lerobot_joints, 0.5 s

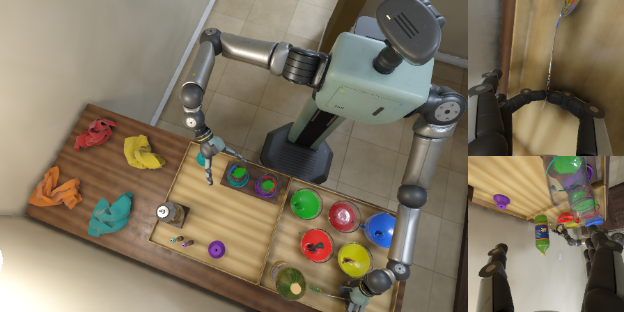R joints 134 105 -121 116 -61 28 -29, 470 -375 283, 46 65 -60, -81 58 1, 126, tips 0 -76 145, 23 74 147, 0 74 147, -23 74 147. L joints 43 17 -17 56 -40 -53 58, 787 264 25, 53 -6 -84, -84 -16 -52, 0, tips 0 9 128, 23 -77 145, 0 -7 131, -23 -78 145. Torso joints 810. Base. Camera 652 -272 1232, -25 -10 -96, -33 94 -1
{"right_j1.pos": 134.0, "right_j2.pos": 104.7, "right_j3.pos": -121.0, "right_j4.pos": 116.3, "right_j5.pos": -61.1, "right_j6.pos": 27.8, "right_j7.pos": -29.1, "right_grip.pos": 100, "right_thumb_x.pos": 0.0, "right_thumb_y.pos": -75.6, "right_thumb_z.pos": 144.9, "right_index_x.pos": 23.0, "right_index_y.pos": 74.1, "right_index_z.pos": 146.6, "right_middle_x.pos": 0.0, "right_middle_y.pos": 73.8, "right_middle_z.pos": 146.8, "right_ring_x.pos": -23.0, "right_ring_y.pos": 74.3, "right_ring_z.pos": 146.9, "left_j1.pos": 42.7, "left_j2.pos": 17.4, "left_j3.pos": -16.6, "left_j4.pos": 56.0, "left_j5.pos": -40.1, "left_j6.pos": -53.3, "left_j7.pos": 58.0, "left_grip.pos": 0, "left_thumb_x.pos": 0.0, "left_thumb_y.pos": 9.3, "left_thumb_z.pos": 128.0, "left_index_x.pos": 23.0, "left_index_y.pos": -77.0, "left_index_z.pos": 145.5, "left_middle_x.pos": 0.0, "left_middle_y.pos": -6.8, "left_middle_z.pos": 130.5, "left_ring_x.pos": -23.0, "left_ring_y.pos": -77.5, "left_ring_z.pos": 144.7, "t1.pos": 809.8, "forward.pos": 0.0, "left.pos": 0.0, "turn_left.pos": 0.0}

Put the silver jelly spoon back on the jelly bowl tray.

{"right_j1.pos": 134.0, "right_j2.pos": 104.8, "right_j3.pos": -120.9, "right_j4.pos": 116.3, "right_j5.pos": -61.2, "right_j6.pos": 27.9, "right_j7.pos": -29.2, "right_grip.pos": 100, "right_thumb_x.pos": 0.0, "right_thumb_y.pos": -75.1, "right_thumb_z.pos": 145.4, "right_index_x.pos": 23.0, "right_index_y.pos": 73.6, "right_index_z.pos": 146.8, "right_middle_x.pos": 0.0, "right_middle_y.pos": 73.7, "right_middle_z.pos": 146.9, "right_ring_x.pos": -23.0, "right_ring_y.pos": 73.8, "right_ring_z.pos": 147.2, "left_j1.pos": 42.4, "left_j2.pos": 17.5, "left_j3.pos": -16.1, "left_j4.pos": 57.3, "left_j5.pos": -40.8, "left_j6.pos": -54.1, "left_j7.pos": 58.6, "left_grip.pos": 22, "left_thumb_x.pos": 0.0, "left_thumb_y.pos": 26.8, "left_thumb_z.pos": 129.4, "left_index_x.pos": 23.0, "left_index_y.pos": -92.4, "left_index_z.pos": 136.9, "left_middle_x.pos": 0.0, "left_middle_y.pos": -22.3, "left_middle_z.pos": 129.1, "left_ring_x.pos": -23.0, "left_ring_y.pos": -95.8, "left_ring_z.pos": 135.2, "t1.pos": 809.9, "forward.pos": 0.0, "left.pos": 0.0, "turn_left.pos": 0.0}
